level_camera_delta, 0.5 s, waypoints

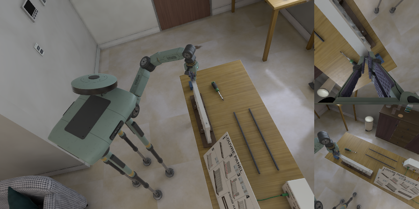R -25 1102 988, 0 100 -1, -86 0 51, 8. Base. Camera 2170, -21 79 58, 97 26 0

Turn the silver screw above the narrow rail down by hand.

R503499494500629499493 B501500500
